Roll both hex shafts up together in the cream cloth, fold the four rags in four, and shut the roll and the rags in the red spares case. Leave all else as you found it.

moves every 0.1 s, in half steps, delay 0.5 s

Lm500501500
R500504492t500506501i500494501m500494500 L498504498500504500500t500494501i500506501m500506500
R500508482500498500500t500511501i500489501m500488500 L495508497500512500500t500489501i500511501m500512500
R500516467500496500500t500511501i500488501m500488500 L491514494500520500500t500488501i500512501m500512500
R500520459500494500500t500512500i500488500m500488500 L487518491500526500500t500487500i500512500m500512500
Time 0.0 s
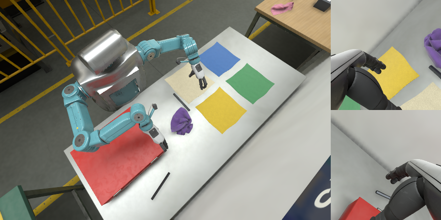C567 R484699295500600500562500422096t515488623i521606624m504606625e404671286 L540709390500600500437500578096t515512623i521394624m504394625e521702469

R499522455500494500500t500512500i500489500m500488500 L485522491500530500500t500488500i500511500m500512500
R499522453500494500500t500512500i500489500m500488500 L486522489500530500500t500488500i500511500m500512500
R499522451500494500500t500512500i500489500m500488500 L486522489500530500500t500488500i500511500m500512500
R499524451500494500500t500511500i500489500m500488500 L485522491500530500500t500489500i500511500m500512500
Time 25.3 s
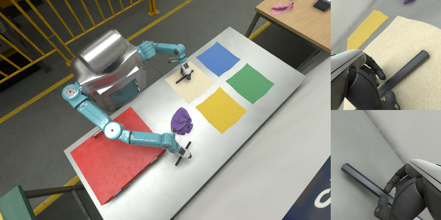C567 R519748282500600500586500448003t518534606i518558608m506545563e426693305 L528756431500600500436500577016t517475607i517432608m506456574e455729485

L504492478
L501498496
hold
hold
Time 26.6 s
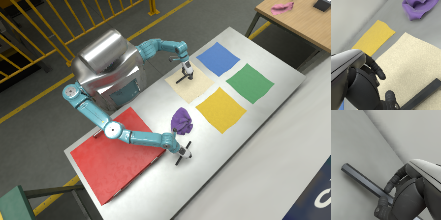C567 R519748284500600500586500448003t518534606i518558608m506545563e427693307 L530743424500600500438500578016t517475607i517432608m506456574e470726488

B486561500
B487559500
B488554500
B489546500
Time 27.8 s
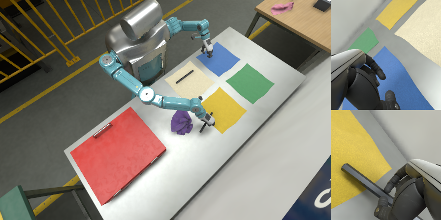C567 R559748334500600500586500448003t518533607i518558608m506545563e467693357 L570743474500600500438500578016t517475607i517432608m506456574e510726538

B460537500
B455541500
B453543500
B453544500
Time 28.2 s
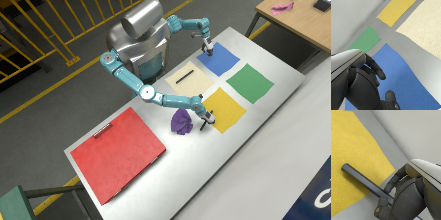C567 R560748339500600500585500448003t518533607i518558608m506545563e467693362 L570743479500600500438500578016t517475607i517432608m506456574e511726544

B454543500
B457539500
B462535500
B468529500
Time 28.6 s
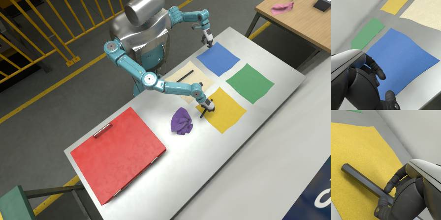C567 R562748362500600500586500448003t518533607i518558608m506545563e469693385 L572743503500600500438500578016t517475607i517432608m506456574e512726567

B475522500
B484515500
B493507500
hold
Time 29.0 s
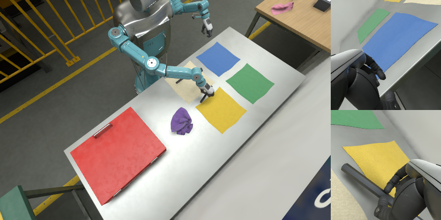C567 R564748390500600500586500448003t518533607i518558608m506545563e471693413 L574743530500600500438500578016t517475607i517432608m506456574e514726594

hold
hold
hold
hold
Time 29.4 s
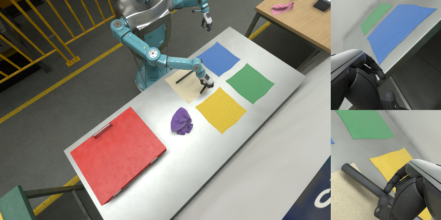C567 R564748406500600500586500448003t518533607i518558608m506545563e472693428 L575743546500600500438500578016t517475607i517432608m506456574e515726610

hold
R493498505502502502500 L506498489
R484498509504504503500 L513496476500502500500
R477498512503508505500 L519492465500504500500
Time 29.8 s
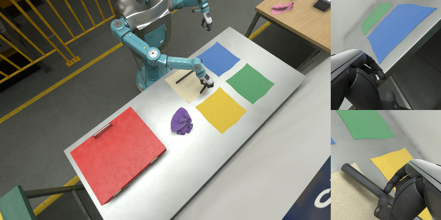C567 R565748405500600500586500448003t518533607i518558608m506545563e472693429 L575743546500600500438500578016t517475607i517432608m506456574e515726610

R473500515505508505500 L524490460500504500500
R472498517505508507500 L527490456500504500500
R470500517507508507500t499505497i501494496 L525490454500504500500
R470498517507510507500 L525490454500504498500
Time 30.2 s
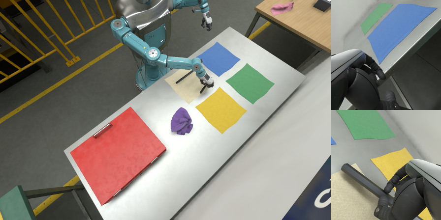C567 R564748406499600500585501448003t518533607i518558608m506545563e472693428 L576743545500600500438500578016t517475607i517432608m506456574e516726610

R471500515505510507500 L523492456498504498500
R472498517505508507500 L519492455498504500500
R470498517507508505500 L513494454500504500500
R470498517507508505500 L510494451500504500500
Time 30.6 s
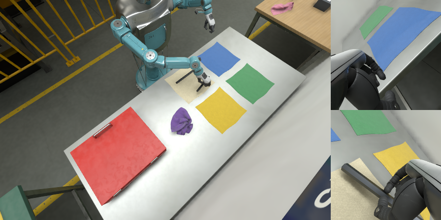C567 R559748409496600503582505443003t518533607i518558608m506545563e467694424 L580741537500600500440499580016t517475607i517432608m506456574e529725608

R470500517505508507500 L506494450498504500500
R472500517505508507500 L502494449498504500500
R472500517507510507500 L498494451498504500500
R470500517507510507500 L496496448500504500500
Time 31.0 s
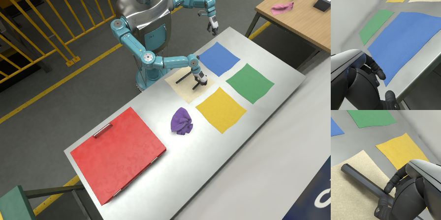C567 R552748413491599508577512438003t518533607i518558608m506545563e463693420 L586739526500600500443500582016t517475607i517432608m506456574e544720604

R470498517505508507500 L494496448500504500500
R471498515505508507500 L492496449498504500500
R472500517507508507500 L488496449498504500500
R472504517507508505500 L487498451498504500500
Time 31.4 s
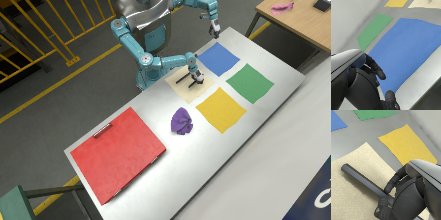C567 R546748416488599512573517434003t518533607i518558608m506545563e461693418 L587738517500600500445500583016t517475607i517432608m506456574e551717601

R475506515505508505500 L485498452
R475510515505506505500 L481498453500504500500
R477512516505504505500 L478498455500504500500
R481512513504504503500 L474498456498504502500
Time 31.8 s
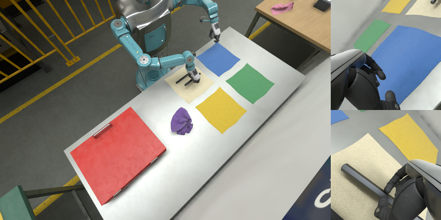C567 R540749420484597517568523430003t518533607i518558608m506545563e458693416 L586738506500600501447500585016t517475607i517432608m506456574e561710595

R490510510502502502500 L470498457498506502500
R495510505 L467500459500506500500
R500510502 L465500459500506500500
R500510500 L463500460
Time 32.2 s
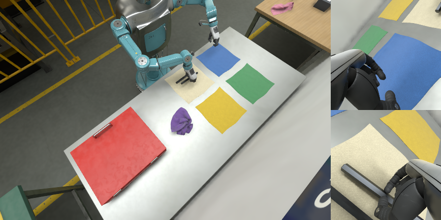C567 R534750424481596522563529428003t518533607i518558608m506545563e456695414 L583737496501600501449500586016t517475607i517432608m506456574e569705588

R500510500 L467498463500504500500
R500508500 L475500473
R500506500 L482500480500502500500
L490500490498502500500
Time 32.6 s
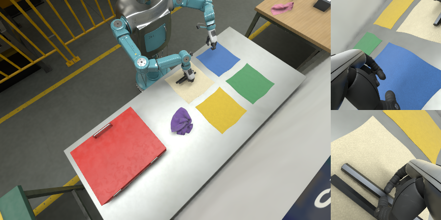C567 R531753426480595523561531427003t518533607i518558608m506545563e454696414 L577737487500600500452500588016t517475607i517432608m506456574e571712577

hold
hold
hold
R500500500t500504498i501495497
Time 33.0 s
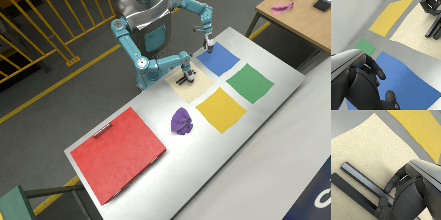C567 R531755426480595524561531427003t517533607i518558608m506545563e454697414 L570737479500600501455499589016t517475607i517432608m506456574e571718567

Rt500501499i500498499
Rt500499500i500501500
Rt500498500i500501500
Rt500498500i500502500
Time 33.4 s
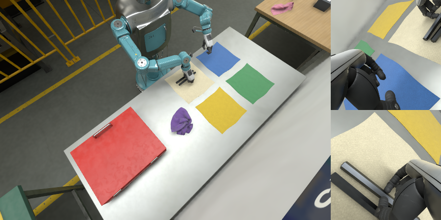C567 R531755426480595524561531427003t517533606i518558608m506545563e454697414 L569737478500600500456500590016t517475607i517432608m506456574e571719565

Rt500496500i499505500m500500502
Ri499506500m500499505
Rm500500506
Rm500500506
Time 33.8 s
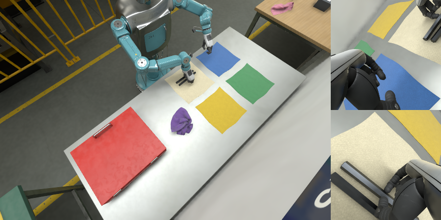C567 R531755426480595523561531427004t517533607i518559608m506545563e454697414 L569737478500600500456500590016t517475607i517432608m506456574e571719565

Rm500500506
Rm500499505
hold
hold
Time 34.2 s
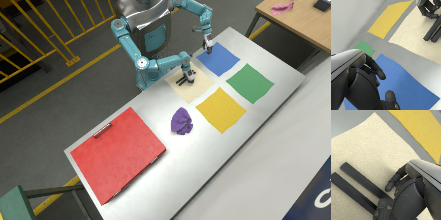C567 R531755426480595523561531427010t517529606i517565608m506544566e454697414 L569737478500600500456500590016t517475607i517432608m506456574e571719566

hold
R500480498
R501458496
R492440498496498497500e490478488
